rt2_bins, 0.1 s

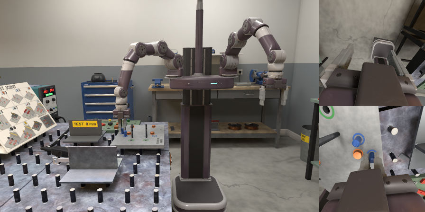R 346 -507 96, 0 0 -100, 0 -100 0, 15. L 510 283 279, 0 0 -100, 0 -100 0, 94. Base. Camera 1580 -249 481, -98 -3 -19, -3 100 -2

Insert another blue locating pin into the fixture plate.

0 128 128 127 128 128 128 179 128 128 128 128 128 128 0 128 128 128
